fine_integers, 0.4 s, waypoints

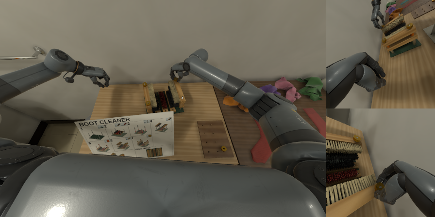R 658 -42 157, 0 0 -100, 62 79 -1, 19, tips 16 28 123, 25 63 125, 6 64 124, -13 41 57. L 541 386 193, -1 1 -100, -58 82 2, 2, tips 17 -37 123, 24 -56 124, 6 -56 125, -13 -41 67. Base. Head 4 60. Camera 116 5 694, 50 3 -87, 7 -100 0
65809,-4230,15697,-10221,-29678,79,1934,1592,2792,12310,2496,6305,12473,560,6447,12430,-1340,4131,5741,54126,38627,19337,9479,-29877,-230,237,1666,-3747,12332,2434,-5636,12434,560,-5633,12488,-1314,-4066,6678,0,0,0,695,10476

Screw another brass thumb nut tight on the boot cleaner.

65915,-4133,15578,-18173,-25679,8,456,2086,6204,10891,2396,4508,11778,560,4780,11703,-1332,4181,5688,54192,38605,19315,9480,-29876,-243,244,1650,-3720,12338,2425,-5644,12434,560,-5686,12515,-1327,-4073,6679,1,0,-6,702,10475
